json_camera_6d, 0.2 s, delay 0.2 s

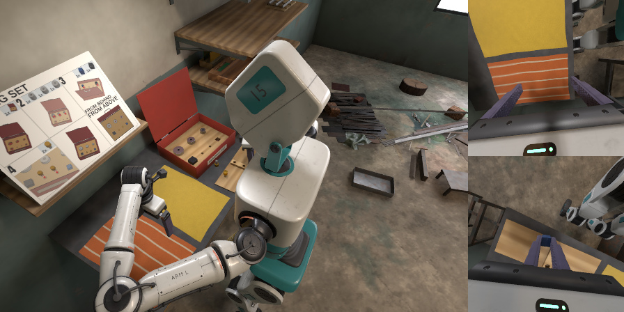R 89 13 1328, 12 69 71, -20 72 -66, 23. L -279 234 898, -3 68 73, 88 36 -30, 128. Base. Camera 1039, 3 -68 -74
{"right": {"position": [0.089, 0.013, 1.328], "rotation": [0.972, 0.062, -0.228, -0.202, 0.720, -0.664], "gripper": 0.023}, "left": {"position": [-0.279, 0.234, 0.898], "rotation": [0.473, -0.639, 0.607, 0.881, 0.364, -0.303], "gripper": 0.128}, "base": [0.000, 0.000, 0.000]}

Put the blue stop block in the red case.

{"right": {"position": [0.069, -0.051, 1.287], "rotation": [0.961, 0.099, -0.258, -0.250, 0.711, -0.657], "gripper": 0.000}, "left": {"position": [-0.279, 0.234, 0.898], "rotation": [0.473, -0.639, 0.607, 0.881, 0.365, -0.303], "gripper": 0.128}, "base": [0.000, 0.000, 0.000]}
